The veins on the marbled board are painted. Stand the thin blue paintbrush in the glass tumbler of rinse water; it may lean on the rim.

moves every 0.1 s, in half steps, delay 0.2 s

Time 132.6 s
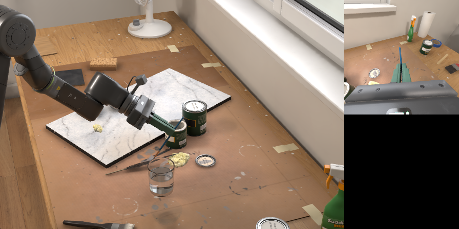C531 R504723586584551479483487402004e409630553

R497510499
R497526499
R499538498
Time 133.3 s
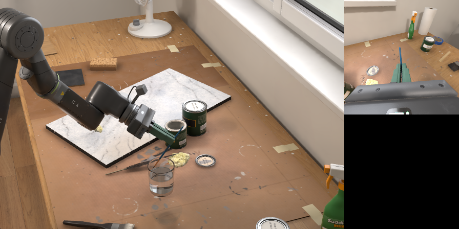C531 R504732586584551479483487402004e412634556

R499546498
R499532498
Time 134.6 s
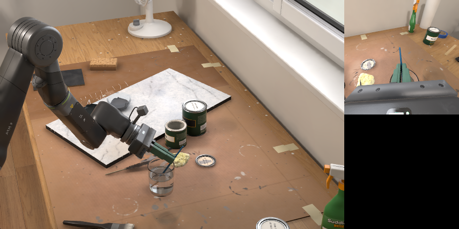C531 R504748586583551478482487402004e421642563

hold
hold
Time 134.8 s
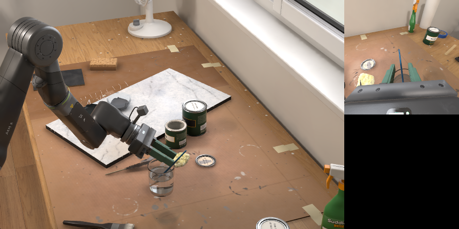C531 R504748586583551478482487402040e421642563

R496494500
R486482501
R472466505500498500530
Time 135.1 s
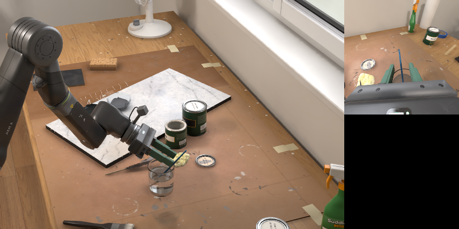C531 R504748586583551478482487402040e421642563

R457448510
R447432512500500500540
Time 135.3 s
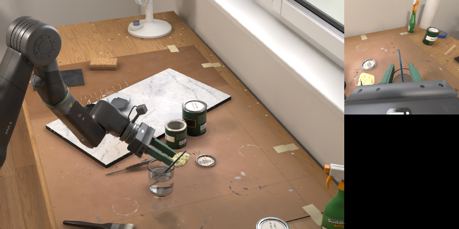C531 R502745587583551478483486402040e418639562

R447418512500502500540
R454418509500502500540
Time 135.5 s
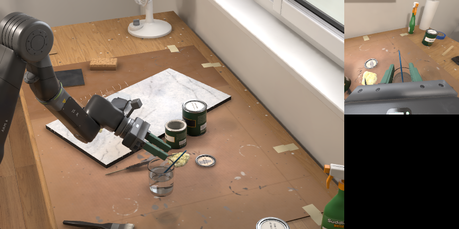C531 R498741588584551479483486402040e415637561

R464430508500500500532
R480452504
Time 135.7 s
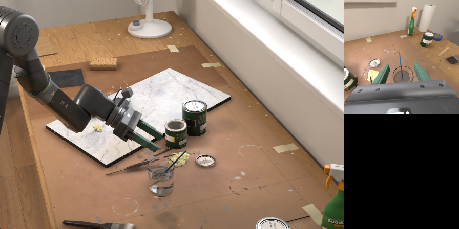C531 R492732589583551478483487402078e407632558

R492478501
hold
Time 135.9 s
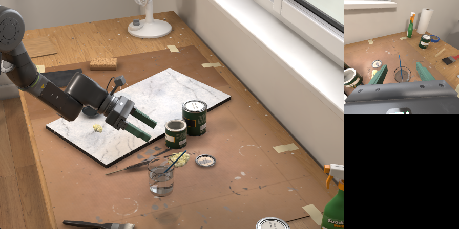C531 R488724590583551478483487402085e401628555

hold
hold
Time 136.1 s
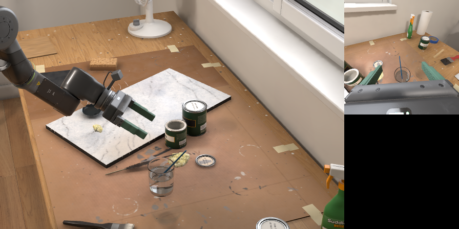C531 R487722591583551478483486402110e399627553

hold
hold
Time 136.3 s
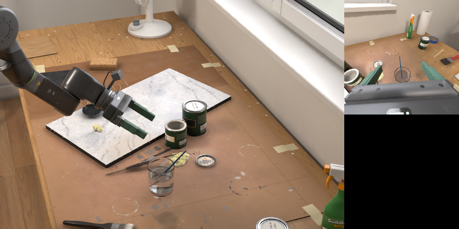C531 R487722591583551478483486402110e399627554

hold
hold
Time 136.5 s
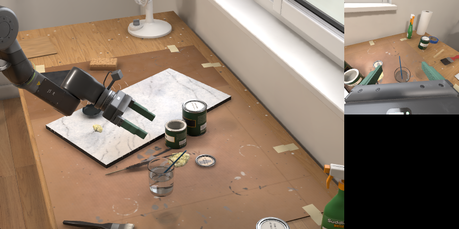C531 R487722591583551478483486402110e399627554

hold
hold
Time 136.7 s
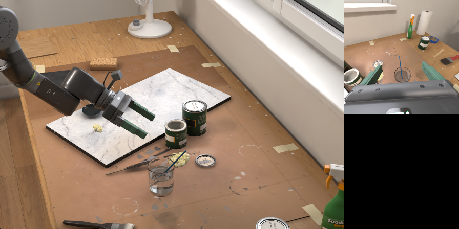C531 R487722591583551478483486402110e399627554

hold
hold
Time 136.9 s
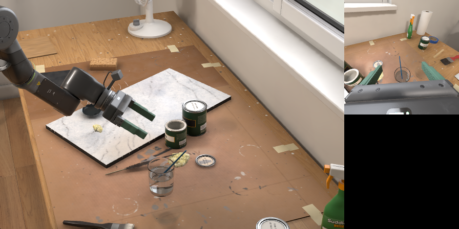C531 R487722591583551478483486402110e399627554

done
